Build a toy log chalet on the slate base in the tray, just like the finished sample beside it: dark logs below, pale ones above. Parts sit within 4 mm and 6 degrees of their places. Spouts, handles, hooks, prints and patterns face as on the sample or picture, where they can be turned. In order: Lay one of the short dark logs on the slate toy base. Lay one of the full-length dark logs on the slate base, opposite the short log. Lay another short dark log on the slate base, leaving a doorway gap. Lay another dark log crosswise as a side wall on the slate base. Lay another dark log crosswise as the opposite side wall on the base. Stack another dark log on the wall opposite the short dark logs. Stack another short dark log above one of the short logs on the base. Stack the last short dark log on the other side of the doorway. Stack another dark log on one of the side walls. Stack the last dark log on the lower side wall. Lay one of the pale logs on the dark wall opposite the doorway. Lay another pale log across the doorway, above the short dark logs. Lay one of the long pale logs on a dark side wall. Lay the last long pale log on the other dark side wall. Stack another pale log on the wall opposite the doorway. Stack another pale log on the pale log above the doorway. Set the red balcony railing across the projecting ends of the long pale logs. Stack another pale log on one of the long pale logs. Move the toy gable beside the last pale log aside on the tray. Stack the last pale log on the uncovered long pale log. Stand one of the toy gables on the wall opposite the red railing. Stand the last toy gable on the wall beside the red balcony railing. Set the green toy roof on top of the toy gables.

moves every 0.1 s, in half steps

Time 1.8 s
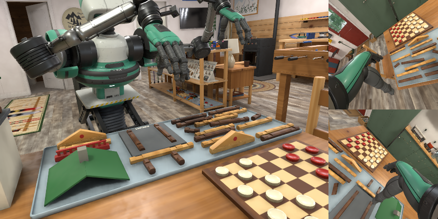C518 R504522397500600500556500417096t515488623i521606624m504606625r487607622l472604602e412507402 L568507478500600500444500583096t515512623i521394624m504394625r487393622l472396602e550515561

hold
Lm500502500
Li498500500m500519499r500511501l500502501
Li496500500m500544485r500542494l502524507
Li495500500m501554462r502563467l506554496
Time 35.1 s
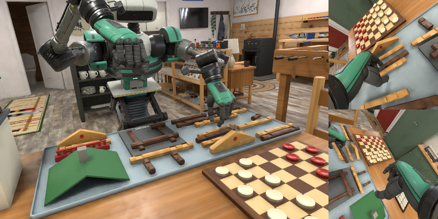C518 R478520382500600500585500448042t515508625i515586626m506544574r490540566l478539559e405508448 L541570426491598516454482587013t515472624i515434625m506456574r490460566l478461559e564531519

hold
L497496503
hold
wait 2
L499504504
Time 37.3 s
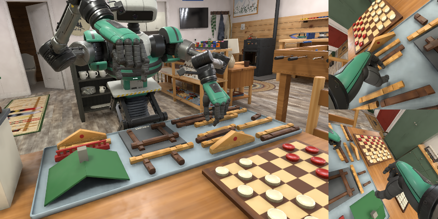C518 R478520382500600500585500448042t515508625i515586626m506544574r490540566l478539559e405508448 L539572431491598515454482587013t515472624i515434625m506456574r490460566l478461559e566533522

L508494485
L504506491
L500512498
L500510502
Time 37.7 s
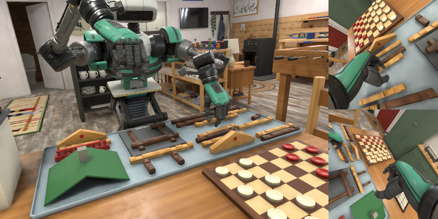C518 R478520382500600500585500448042t515508625i515586626m506544574r490540566l478539559e405508448 L539573429491598516454482587013t515472624i515434625m506456574r490460566l478461559e565533521

L500504502
L497502505
L496500509
L495500511
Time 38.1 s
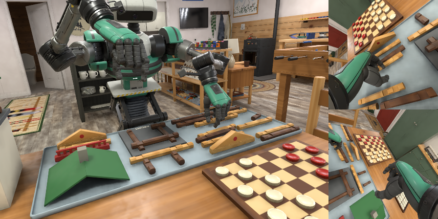C518 R478520382500600500585500448042t515508625i515586626m506544574r490540566l478539559e405508448 L539573430491598515454482587013t515472624i515434625m506456574r490460566l478461559e565534522

L493500511
L494500509
L496498507
L499490506
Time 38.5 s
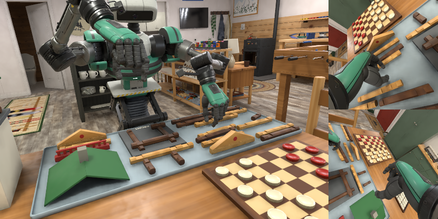C518 R478520382500600500585500448042t515508625i515586626m506544574r490540566l478539559e405508448 L538573432491598515454482587013t515472624i515434625m506456574r490460566l478461559e566534523

L500482502
L503478495e501484494
L505480489
L504488491
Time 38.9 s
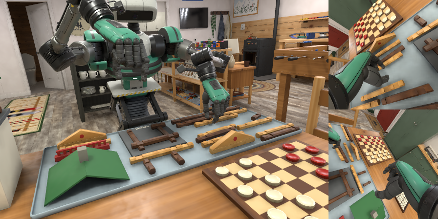C518 R478519382500600500585500448042t515508625i515586626m506544574r490540566l478539559e405508448 L538569431491598515454482587013t515472624i515434625m506456574r490460566l478461559e566532522

L501496496
hold
hold
hold
L509500504498506500500t500507500i500494500
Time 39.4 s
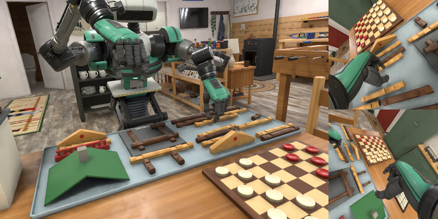C518 R478520382500600500585500448042t515508625i515586626m506544574r490540566l478539559e405508448 L539569430491598516454482587013t515472624i515434625m506456574r490460566l478461559e566532522

L520500511496514499500t500512500i500488500
L540500520493528502500t500516500i500484500
L555498528493544504500t500513500i500487500
L568500533491554504500
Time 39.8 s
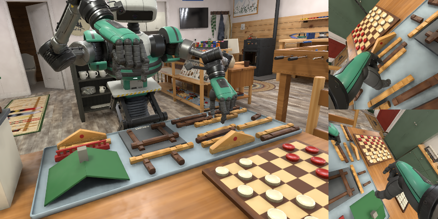C518 R478520382500600500585500448042t515508625i515586626m506544574r490540566l478539559e405508448 L547569434493599513473486595037t515488624i515417625m506456574r490460566l478461559e572532530

L576502535491558504500
L578502535491560504500
L578500535489560502500
L577502537490560500500
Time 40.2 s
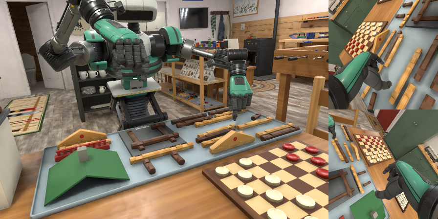C518 R478520382500600500585500448042t515508625i515586626m506544574r490540566l478539559e405508448 L563569441495600508516493598041t515492624i515415625m506456574r490460566l478461559e578531544

L579504538492560500500
L578506535494560501500
L572506534494560499500
L561506529495552497500
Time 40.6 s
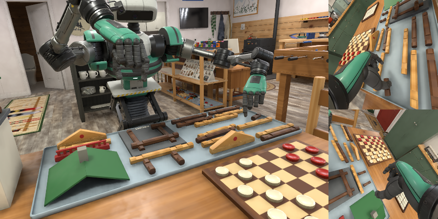C518 R478520382500600500585500448042t515508625i515586626m506544574r490540566l478539559e405508448 L580571449498600503557499582041t515492624i515415625m506456574r490460566l478461559e579531546

L550506524495540497500
L533508516496528499500
L518510509498516500500
L509506504500508498500
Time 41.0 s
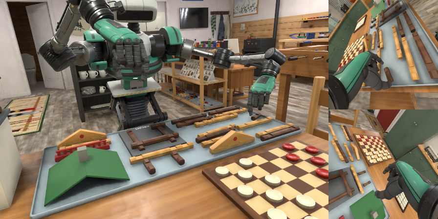C518 R478520382500600500585500448042t515508625i515586626m506544574r490540566l478539559e405508448 L587572452499600499573501568041t515492624i515415625m506456574r490460566l478461559e578531543

hold
hold
hold
hold
L500502500500498500500
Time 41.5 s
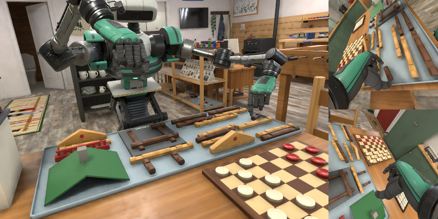C518 R478520382500600500585500448042t515508625i515586626m506544574r490540566l478539559e405508448 L588573452500600500574501567041t515492624i515415625m506456574r490460566l478461559e578531543

L500506498500496500500
L500508498
L500510498
L500510500
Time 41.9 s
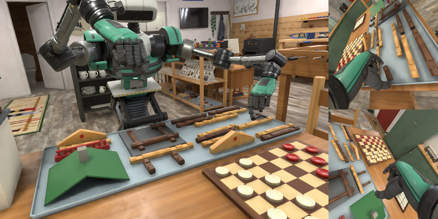C518 R478520382500600500585500448042t515508625i515586626m506544574r490540566l478539559e405508448 L588575452500600500573500568041t515492624i515415625m506456574r490460566l478461559e577531542

L500508502
L500506500
L498502500
L497500497
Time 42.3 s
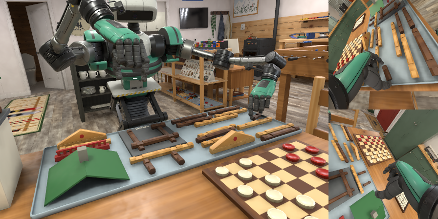C518 R478520382500600500585500448042t515508625i515586626m506544574r490540566l478539559e405508448 L588576452500600500573500568041t515492624i515415625m506456574r490460566l478461559e577532542

L495498495
L493498494
L491498494
hold
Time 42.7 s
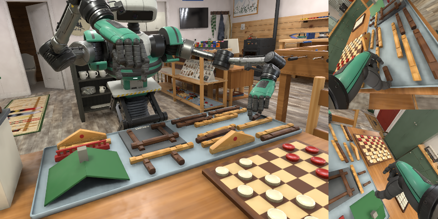C518 R478520382500600500585500448042t515508625i515586626m506544574r490540566l478539559e405508448 L587576451500600500573500568041t515492624i515415625m506456574r490460566l478461559e577532542

hold
hold
L500502500
L500504500
L500506502
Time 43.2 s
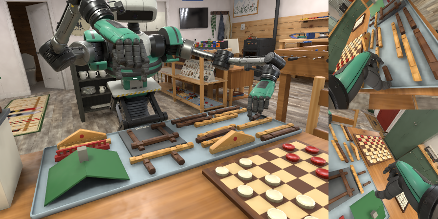C518 R478520382500600500585500448042t515508625i515586626m506544574r490540566l478539559e405508448 L587576450500600500573500568041t515492624i515415625m506456574r490460566l478461559e577532541

L500506502
L500506500
L500506500e502496500
hold
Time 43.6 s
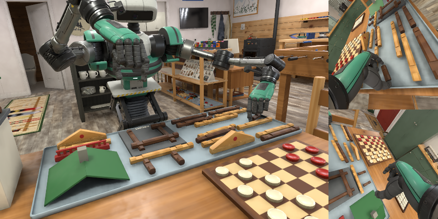C518 R478520382500600500585500448042t515508625i515586626m506544574r490540566l478539559e405508448 L587578451500600500573500568041t515492624i515415625m506456574r490460566l478461559e577532542

hold
hold
Lt500497500i500502500
Lt500494500i500505500
Li500505500
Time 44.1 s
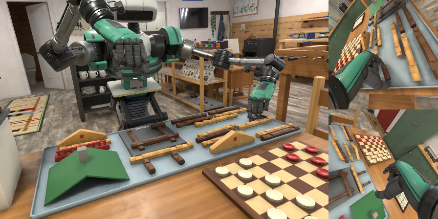C518 R478520382500600500585500448042t515508625i515586626m506544574r490540566l478539559e405508448 L587578451500600500573501568036t515488624i515418625m506456574r490460566l478461559e577532542

Lt500496500i500505500
Lt500497500i500505500
Lt500499500i500502500
Lt500494500i500506500m500500498r500500498l501500499
Lt501492499i501508499m500500497r500500497l501500497
L498498500m500500497r500500497
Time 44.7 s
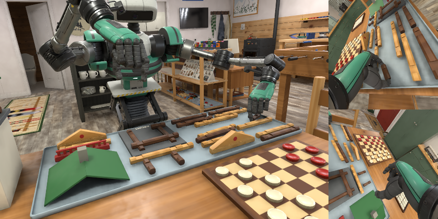C518 R478520382500600500585500448042t515508625i515586626m506544574r490540566l478539559e405508448 L587578451500600500573500568032t515486624i515421625m506456572r490460563l479461557e577532542

L490492498t501490499i501509499m500500497r500500497l501500497
L476484496500502500500i500509499m500500497r500500497
L447478489500504500500m500500497r500500497l501499498
L416474483500506500500m500500497r500499497l500500498
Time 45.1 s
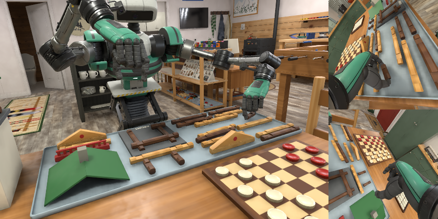C518 R478520382500600500585500448042t515508625i515586626m506544574r490540566l478539559e405508448 L581575449500600500574500567032t515486624i515422625m506456568r490460560l479460555e577532542

L390476477500508502500
L374478475500510502500m500500497r500499497l500499498e494504484
L368482474500510500500e490504475
L368482474500510500500t500491499m500500497r500499498e482506465
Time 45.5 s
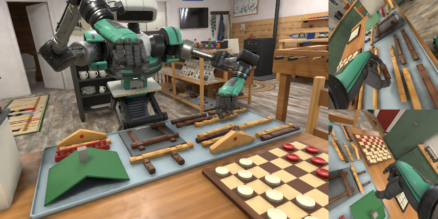C518 R478520382500600500585500448042t515508625i515586626m506544574r490540566l478539559e405508448 L552570443500600500579500561032t515486624i515422625m506456564r490459557l479459552e575533539

L368484474500512502500m500499498l500499499e476508457
L368486474498512501500e471506452
L368490474498510500500r499499499e466508446
L369490472500510500500e459506441
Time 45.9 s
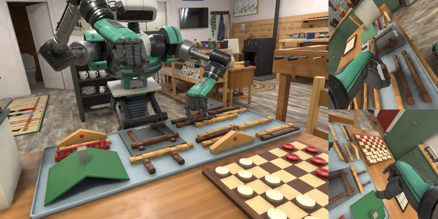C518 R478520382500600500585500448042t515508625i515586626m506544574r490540566l478539559e405508448 L523568438500600500584500554033t515486624i515422625m506455563r490458556l478459551e569534528

L368494474500510500500e454504437
L371494473500510502500e447502438
L368496474500510502500e439500438
L368498474498510500500
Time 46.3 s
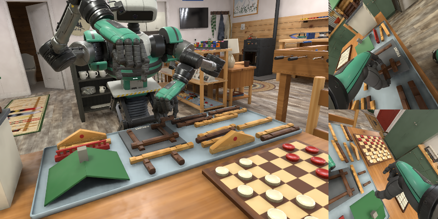C518 R478520382500600500585500448042t515508625i515586626m506544574r490540566l478539559e405508448 L494567432499600501588500548033t515486624i515422625m506455563r490458556l478458551e557535514

L372504475498510500500
L378508476498510500500
L398514481498508500500
L419518484500506502500
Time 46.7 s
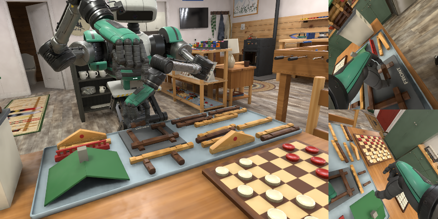C518 R478520382500600500585500448042t515508625i515586626m506544574r490540566l478539559e405508448 L472569427500600500591500542033t515486624i515422625m506455563r490458556l478458551e541534503

L449520490500504502500
L474518496
L492512498
hold
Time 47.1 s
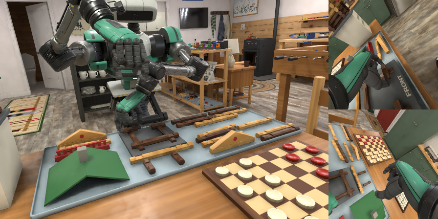C518 R478520382500600500585500448042t515508625i515586626m506544574r490540566l478539559e405508448 L465573426499600501591500541033t515486624i515422625m506455563r490458556l478458551e535535501

hold
hold
hold
L502498499500504502500
L503498497499506504500
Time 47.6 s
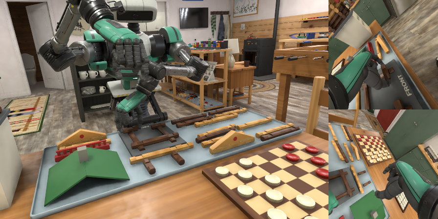C518 R478520382500600500585500448042t515508625i515586626m506544574r490540566l478539559e405508448 L465573425498600500592502539033t515486624i515422625m506455563r490458556l478458551e535536501

L500500498
L500504500
L500506500
L502506500
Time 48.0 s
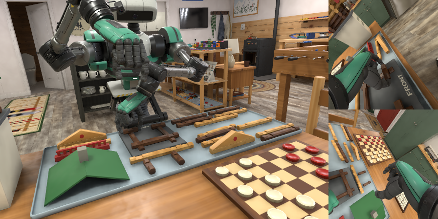C518 R478520382500600500585500448042t515508625i515586626m506544574r490540566l478539559e405508448 L465574425497600500592502538033t515486624i515422625m506455563r490458556l478458551e535536501

L500506502
L500506502
hold
L500502500t499491499i501509499r500499500
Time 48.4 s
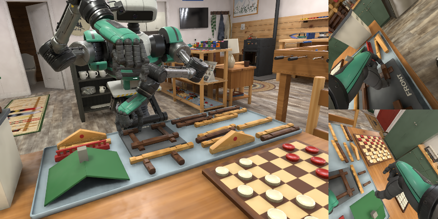C518 R478520382500600500585500448042t515508625i515586626m506544574r490540566l478539559e405508448 L465575425497600500592502538033t515486624i515422625m506455563r490458556l478458551e535537502

hold
hold
hold
Lt500495500i500505500
Lt501500500i499500500
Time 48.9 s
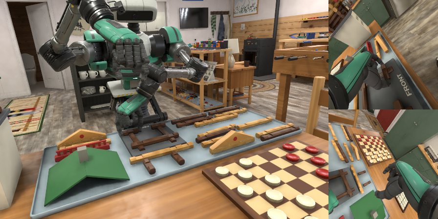C518 R478520382500600500585500448042t515508625i515586626m506544574r490540566l478539559e405508448 L465575425497600500592502538033t514486624i515421625m506455563r490457556l478458551e534537502

Lt500501500i500499500
Lt500502500i500499500
Lt500502500i501498500
Lt500503500i500497500
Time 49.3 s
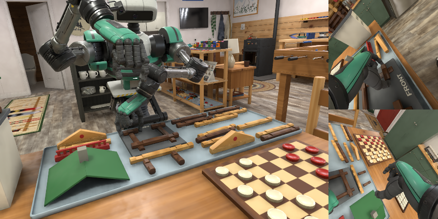C518 R478520382500600500585500448042t515508625i515586626m506544574r490540566l478539559e405508448 L465575425497600500592502538037t514489624i515419625m506455563r490457556l478458551e534537502

Lt500504500i500495500m500501504r500502503l500501501
Lt501503500m500501506r500501503l501502505
Li500498500m500500506r500502506l500501504
Lm500500506r500500504l500501502
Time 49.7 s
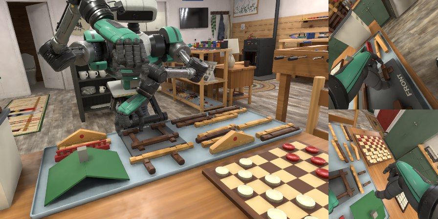C518 R478520382500600500585500448042t515508625i515586626m506544574r490540566l478539559e405508448 L465575425497600500592502538042t515492624i515415625m506456569r490459561l478460555e534537502

Lm500501505r500500502l500500502
Lm500501504r500500502
L500492500m500500502r500500502
L500484500r500500502l501500502e505486497
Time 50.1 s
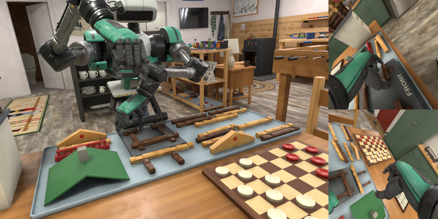C518 R478520382500600500585500448042t515508625i515586626m506544574r490540566l478539559e405508448 L465574425497600500592502538042t515492624i515415625m506457574r490459564l478460557e535537501

L500476502r500500502
L502472500l500500502
L500478500r500501501l500500501
Lr500501501
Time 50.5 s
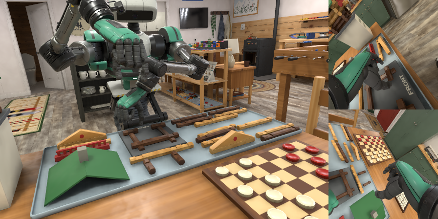C518 R478520382500600500585500448042t515508625i515586626m506544574r490540566l478539559e405508448 L465570425497600500592502538042t515492624i515415625m506456574r490459566l478460559e535534501

hold
hold
L510492500500496500500t500494500i500505500
L527484498500490500500t500489500i500511500
